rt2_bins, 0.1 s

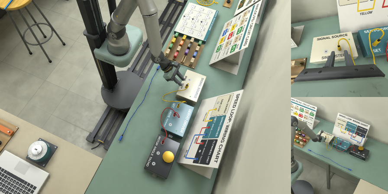R 526 -110 94, 74 -1 -67, -5 -100 -4, 30. Camera 601 -794 1198, -19 41 -90, 91 42 0

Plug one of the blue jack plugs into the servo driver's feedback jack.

0 123 128 130 136 137 120 187
